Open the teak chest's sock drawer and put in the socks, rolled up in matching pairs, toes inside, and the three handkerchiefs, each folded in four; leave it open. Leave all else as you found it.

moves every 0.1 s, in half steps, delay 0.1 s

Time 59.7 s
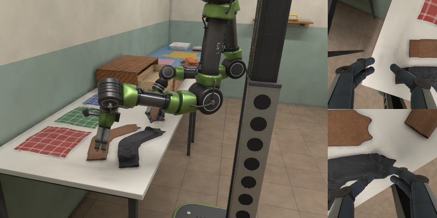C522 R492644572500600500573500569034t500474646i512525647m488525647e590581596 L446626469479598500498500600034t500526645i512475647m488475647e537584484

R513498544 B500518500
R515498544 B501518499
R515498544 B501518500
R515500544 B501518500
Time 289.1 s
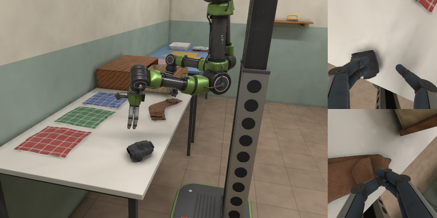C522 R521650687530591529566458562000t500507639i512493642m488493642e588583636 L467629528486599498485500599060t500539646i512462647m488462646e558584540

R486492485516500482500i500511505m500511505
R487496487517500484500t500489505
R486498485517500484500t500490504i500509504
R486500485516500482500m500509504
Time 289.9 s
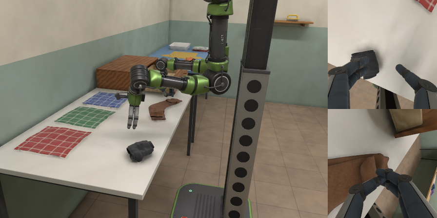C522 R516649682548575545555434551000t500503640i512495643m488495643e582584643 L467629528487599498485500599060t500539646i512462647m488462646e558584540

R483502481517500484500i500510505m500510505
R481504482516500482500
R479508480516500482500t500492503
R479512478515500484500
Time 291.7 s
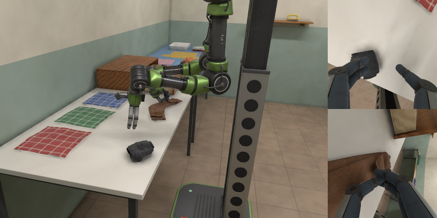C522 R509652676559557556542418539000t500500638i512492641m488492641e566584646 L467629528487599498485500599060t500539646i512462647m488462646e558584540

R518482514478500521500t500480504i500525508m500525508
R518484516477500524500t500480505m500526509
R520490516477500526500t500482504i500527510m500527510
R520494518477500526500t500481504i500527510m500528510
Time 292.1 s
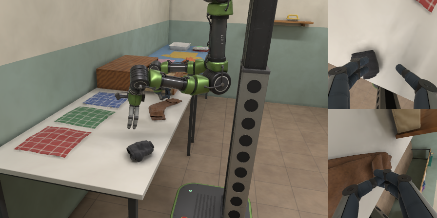C522 R511649678552570549551428548000t500498636i512491639m488491638e575584645 L467629528487599498485500599060t500539646i512462647m488462646e558584540

R520498518477500526500
R521498520477500526500t500480505
R521498520477500526500i500528511m500529511
R523500519477500526500t500483505i500527509m500518505
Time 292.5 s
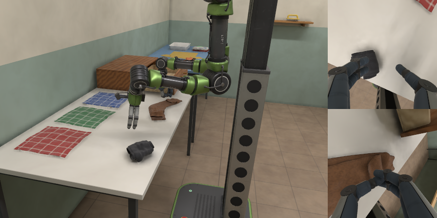C522 R514649680541583538560444557000t500492636i512496640m488503644e583584642 L467629528486599498485500599060t500539646i512462647m488462646e558584540

R523500519477500526500t500493503i500511502
R525500521477500526500t500496503i500506500m500503500
R525500521477500524500t500499503i500502499m500501499
R526502523477500524500t500497501i500496498m500496498
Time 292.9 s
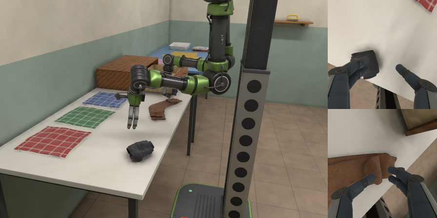C522 R517649683528592526567462563028t500475642i512521649m488521648e588583637 L467629528487599498485500599060t500539646i512462647m488462646e558584540

R526504523477500526500t500496501i500500499m500500499
R528508524477500526500t500499501
R530514526477500526500t500500501
R529522526479500523500t500500501i500501500
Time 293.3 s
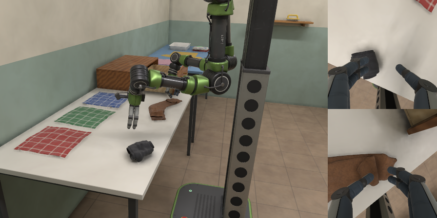C522 R521650687514598513571481567031t500472644i512520647m488520647e588582632 L467629528486599498485500599060t500539646i512462647m488462646e558584540

R523528521480500521500t500502501
R516534515485500516500i500499500
R510534508
R507528503t500504500i500499499m500499499
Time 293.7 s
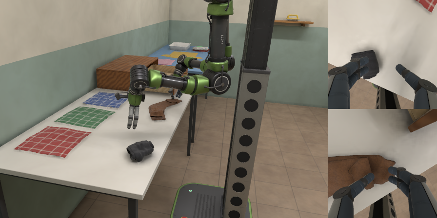C522 R524654690501600501573498569030t500474645i512521647m488521647e583583631 L467629528486599498485500599060t500539646i512462647m488462646e558584540

Rt500504500
R502506500t500506498i500493498m500493498
Rt500514495i500486496m500486496
Rt500501500i500499500m500499500
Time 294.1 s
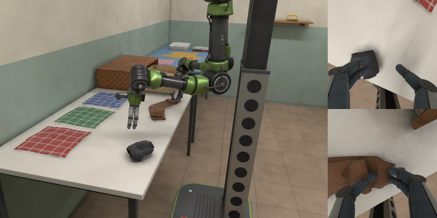C522 R525658691500600500573500569024t500478645i512519646m488519646e582583632 L467629528486599498485500599060t500539646i512462647m488462646e558584540

Rt500504500i500498500m500498500
Rt500504500i500498500m500498500
Rt500504500i500497500m500498500
Rt500501500i500499500m500499500
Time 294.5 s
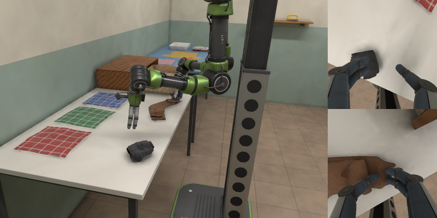C522 R525658691500600500573500569012t500485643i512513645m488513645e582583632 L467629528487599498485500599060t500539646i512462647m488462646e558584540

R502500500t500499501
Rt500498501i500501501m500501501
R502502500t500498501i500501501
R502502500t500498501i500501501m500501501
R502504500
hold
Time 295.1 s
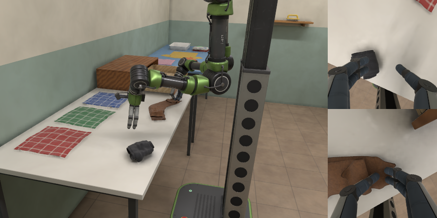C522 R525658691500600500573500569011t500485644i512513646m488513646e582583632 L467629528486599498485500599060t500539646i512462647m488462646e558584540

R502504500
hold
Rt500502500i500498500m500498500
Rt500512495i500491496m500491496
Rt500522489i500483492m500483492
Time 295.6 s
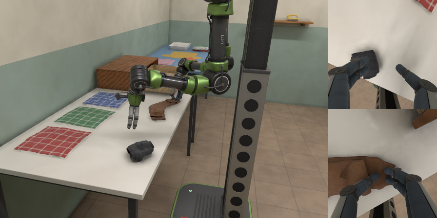C522 R525659691500600500573500569009t500485644i512512646m488512646e582583632 L467629528486599498485500599060t500539646i512462647m488462646e558584540

Rt500527484i500478489m500478489
Rt500520488i500483492m500483492
R500500500t500516490
Rt500516491
R502502500i500486493m500486493
R502502500
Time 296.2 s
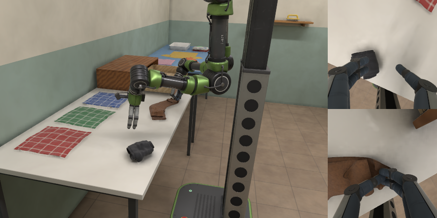C522 R525659691500600500573500569000t500498639i512502642m488502642e582583632 L467629528486599498485500599060t500539646i512462647m488462646e558584540

R502504500t500517490i500485493m500485493
Ri500485492
R502504500m500485492
Rt500518489i500485492m500485492
R502502500
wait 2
R497492497506500492500
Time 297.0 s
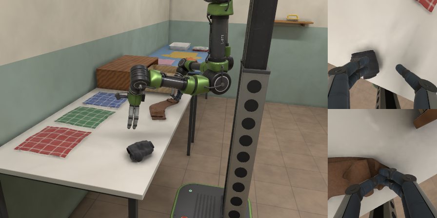C522 R525660691500600500573500569000t500498640i512501643m488501643e582583632 L467629528486599498485500599060t500539646i512462647m488462646e558584540

R494482493513500485500
R491474490518500480500i500484492
R490472490520500479500
R494478493515500486500i500484491
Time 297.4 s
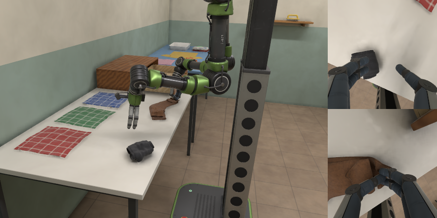C522 R524657690508599507572489568000t500499640i512502643m488501643e584583632 L467629528487599498485500599060t500539646i512462647m488462646e558584540

R497488497t500518489i500484491
hold
hold
Rm500484492
hold
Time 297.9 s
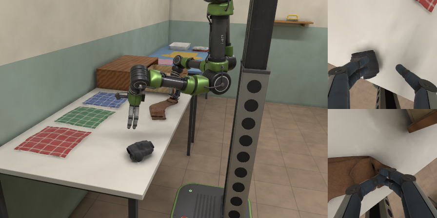C522 R523655690513598512572482568000t500499640i512501643m488501643e586582632 L467629528486599498485500599060t500539646i512462647m488462646e558584540

R500498498i500483491m500484491
R499498496503500497500
R494496493505500493500t500519488
R491494490508500490500
R489492488511500487500i500483490
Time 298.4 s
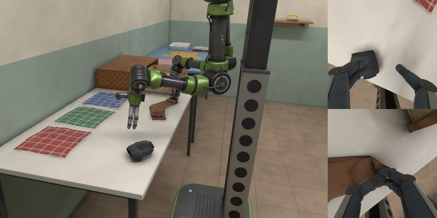C522 R523655689515598514571480567000t500499640i512501644m488500643e587582632 L467629528486599498485500599060t500539646i512462647m488462646e558584540

R487492487513500487500m500484490
R486490485515498484500
R486488485515500484500
R487488487515500484500m500484491
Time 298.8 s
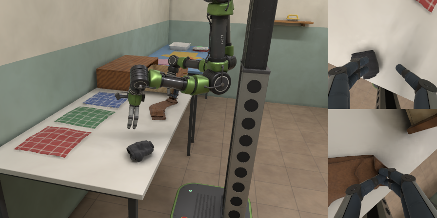C522 R520653687523595521569469565000t500499640i512501644m488500643e588582635 L467629528486599498485500599060t500539646i512462647m488462646e558584540

R489486486515500484500
R489486488515500484500
R489486488517500484500
R487488489517500484500
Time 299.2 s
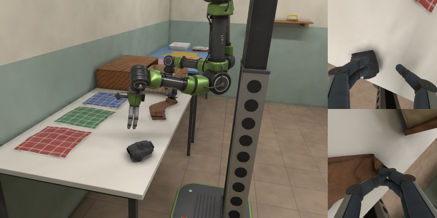C522 R518651685532590530565457562000t500499640i512501644m488500643e587583638 L467629528486599498485500599060t500539646i512462647m488462646e558584540

R486488485515500484500
R486490483515500484500
R484490483515500484500
R484492483515500484500
